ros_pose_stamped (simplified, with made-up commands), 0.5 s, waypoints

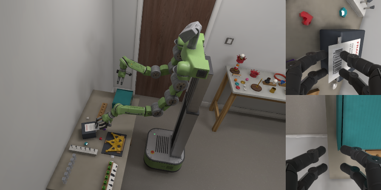R 583 -120 1004, 14 1 -99, -1 100 0, 25, tips 18 -21 146, 18 20 147, -18 20 146, -18 -19 146. L 663 361 901, 65 27 -71, 66 27 70, 22, tips 19 19 146, 18 -19 147, -18 -19 146, -18 19 146. Base. Camera 276 1361 2294, 4 -72 -69, -99 -14 9
right_pose: {position: {x: 0.5830, y: -0.1198, z: 1.0038}, orientation: {x: -0.006, y: 0.998, z: 0.002, w: 0.068}}
right_gripper: {position: 0.0249}
right_thumb: {thumb_x: 0.0181, thumb_y: -0.0205, thumb_z: 0.1464}
right_index: {index_x: 0.0184, index_y: 0.0204, index_z: 0.1470}
right_middle: {middle_x: -0.0184, middle_y: 0.0203, middle_z: 0.1463}
right_ring: {ring_x: -0.0184, ring_y: -0.0194, ring_z: 0.1464}
left_pose: {position: {x: 0.6626, y: 0.3605, z: 0.9007}, orientation: {x: 0.515, y: 0.769, z: 0.316, w: 0.211}}
left_gripper: {position: 0.0216}
left_thumb: {thumb_x: 0.0187, thumb_y: 0.0186, thumb_z: 0.1460}
left_index: {index_x: 0.0184, index_y: -0.0190, index_z: 0.1468}
left_middle: {middle_x: -0.0184, middle_y: -0.0187, middle_z: 0.1463}
left_ring: {ring_x: -0.0184, ring_y: 0.0188, ring_z: 0.1464}
base: {forward: 0.0000, left: 0.0000, turn_left: 0.000}

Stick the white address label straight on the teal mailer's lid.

right_pose: {position: {x: 0.5828, y: -0.1198, z: 1.0038}, orientation: {x: -0.006, y: 0.998, z: 0.002, w: 0.068}}
right_gripper: {position: 0.0247}
right_index: {index_x: 0.0184, index_y: 0.0203, index_z: 0.1470}
right_middle: {middle_x: -0.0184, middle_y: 0.0206, middle_z: 0.1464}
right_ring: {ring_x: -0.0184, ring_y: -0.0197, ring_z: 0.1464}
left_pose: {position: {x: 0.6696, y: 0.3633, z: 0.9016}, orientation: {x: 0.515, y: 0.768, z: 0.316, w: 0.211}}
left_gripper: {position: 0.0219}
left_index: {index_x: 0.0184, index_y: -0.0189, index_z: 0.1468}
left_middle: {middle_x: -0.0184, middle_y: -0.0194, middle_z: 0.1463}
left_ring: {ring_x: -0.0184, ring_y: 0.0187, ring_z: 0.1464}
base: {forward: 0.0000, left: -0.0001, turn_left: 0.000}
